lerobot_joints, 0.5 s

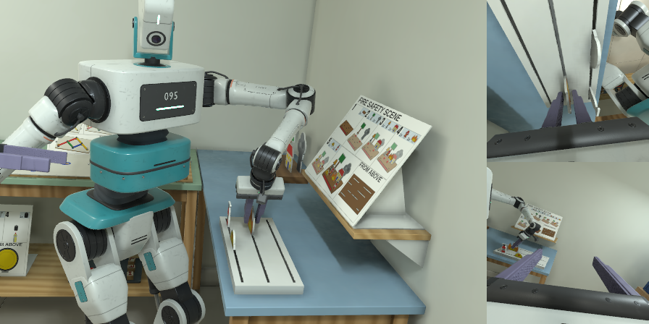R joints -30 33 79 113 -45 91 -63, 276 -421 344, 70 71 -7, 71 -68 21, 128. L joints 93 27 -115 104 -77 92 31, 324 187 65, -35 34 -87, -69 -72 0, 23. Torso joints 326. Base. Camera 1070 -884 639, -57 77 -29, 78 62 9
{"right_j1.pos": -30.0, "right_j2.pos": 33.5, "right_j3.pos": 78.9, "right_j4.pos": 113.5, "right_j5.pos": -45.4, "right_j6.pos": 91.4, "right_j7.pos": -63.1, "right_grip.pos": 100, "left_j1.pos": 93.3, "left_j2.pos": 26.6, "left_j3.pos": -114.5, "left_j4.pos": 104.2, "left_j5.pos": -77.3, "left_j6.pos": 91.9, "left_j7.pos": 30.9, "left_grip.pos": 18, "t1.pos": 326.2, "forward.pos": 0.0, "left.pos": 0.0, "turn_left.pos": 0.0}

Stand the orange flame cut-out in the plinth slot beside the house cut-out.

{"right_j1.pos": -30.0, "right_j2.pos": 33.5, "right_j3.pos": 78.9, "right_j4.pos": 113.5, "right_j5.pos": -45.4, "right_j6.pos": 91.4, "right_j7.pos": -63.1, "right_grip.pos": 100, "left_j1.pos": 93.3, "left_j2.pos": 26.6, "left_j3.pos": -114.5, "left_j4.pos": 104.2, "left_j5.pos": -77.3, "left_j6.pos": 91.9, "left_j7.pos": 30.9, "left_grip.pos": 0, "t1.pos": 326.2, "forward.pos": 0.0, "left.pos": 0.0, "turn_left.pos": 0.0}
